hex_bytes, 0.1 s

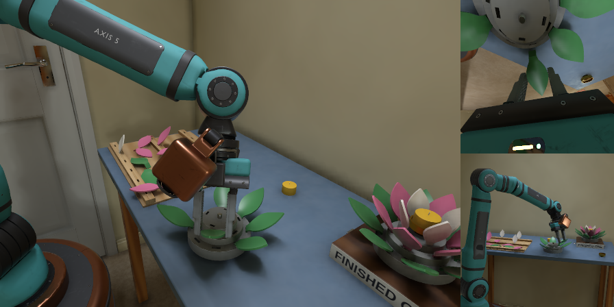R -21 314 369, -4 91 -42, 100 1 -8, 41. Camera 406, 1 42 91, 100 -2 0

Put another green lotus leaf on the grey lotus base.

800800800800800800A62
